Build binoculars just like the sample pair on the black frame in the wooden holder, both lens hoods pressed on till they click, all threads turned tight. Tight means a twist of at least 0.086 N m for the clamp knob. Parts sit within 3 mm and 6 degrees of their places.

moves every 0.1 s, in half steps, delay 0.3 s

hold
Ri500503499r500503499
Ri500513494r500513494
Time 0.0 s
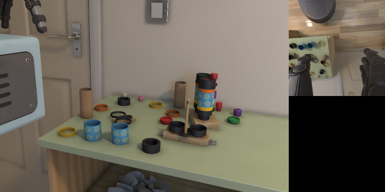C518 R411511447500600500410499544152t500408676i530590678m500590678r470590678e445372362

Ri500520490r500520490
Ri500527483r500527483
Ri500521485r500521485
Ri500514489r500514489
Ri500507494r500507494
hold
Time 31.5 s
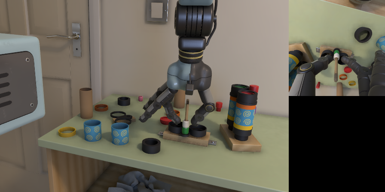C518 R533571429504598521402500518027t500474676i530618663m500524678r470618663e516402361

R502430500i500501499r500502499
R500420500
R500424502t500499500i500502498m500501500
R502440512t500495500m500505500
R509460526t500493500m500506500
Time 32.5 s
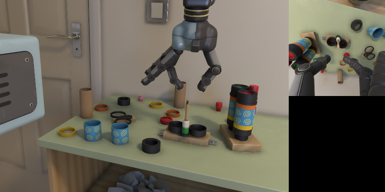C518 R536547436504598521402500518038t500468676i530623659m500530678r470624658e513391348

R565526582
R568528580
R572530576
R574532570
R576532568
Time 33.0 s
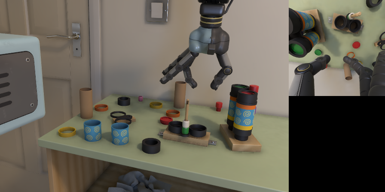C518 R551552458503598520402500518039t500468676i530623659m500530678r470624658e522408359

R580534564
R582536560
R584540555
R582544550
R571548536
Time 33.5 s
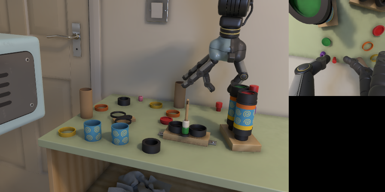C518 R570560477503598520402499518039t500468676i530623659m500530678r470624658e531431370

R557550522
R532542513
R512532506
R502516502
hold
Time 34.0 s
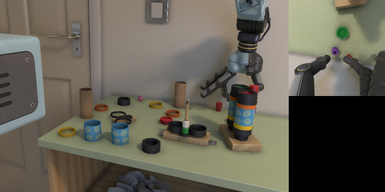C518 R588572487503598520402499517039t500468676i530623659m500530678r470624658e534458379

R500500500
hold
R500502500
R502512500
R502526502
R502534502
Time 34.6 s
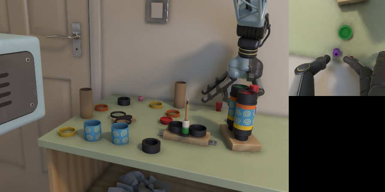C518 R589575487504598521402500518039t500468676i530623659m500530678r470624658e534462380

R500534500t500502500i500502498m500498500
R500522500t500506500m500494500
R500514500
Rt500505500m500494500
Rt500505500m500494500
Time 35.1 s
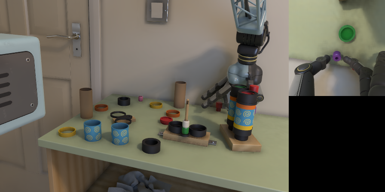C518 R590582487504598521402500518038t500468676i530623659m500530678r470624658e534467382

Rt500505500m500494500
R498500500t500501499m500498499
Rt500503498i500501499m500493497r500499501
Rt500504498i500497502r500496504
R500498500i500495504r500494505
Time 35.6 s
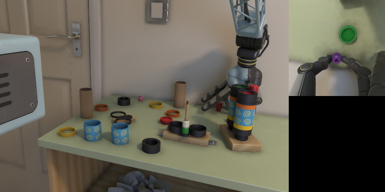C518 R590583487504598521402500518025t500475676i530622660m500523679r470624658e534469382

R500486500i500496503r500493505
R496470498i500499501r500494505
R480456491r500493505
R461448483
R439444472i500501499r500498501
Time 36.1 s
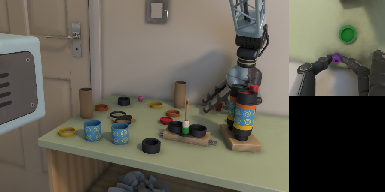C518 R590583487504598521402500518024t500475676i530614666m500522678r470617663e534468382

R425446458r500498501
R418450448r500497502
R418454442i500498501r500496503e487396456
R420458438i500497502r500496502
R422460434i500496503r500498501
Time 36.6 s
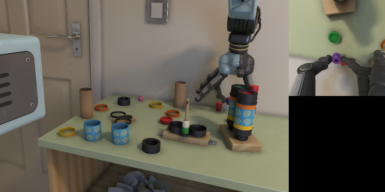C518 R578570482505598521402501518024t500475676i530614666m500522678r470611668e533445376

R424460430i500496503
R428462428i500497502r500499500
R432462424i500499500
R434464422
R437464418i500499500
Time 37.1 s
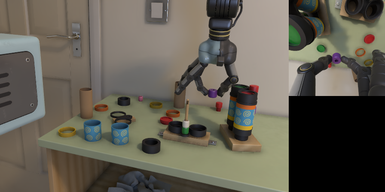C518 R557559465505598522402501518024t500475676i530610669m500522678r470606671e527418365

R441466416i500497502
R449470418
R456476425
R470486439
R483496453
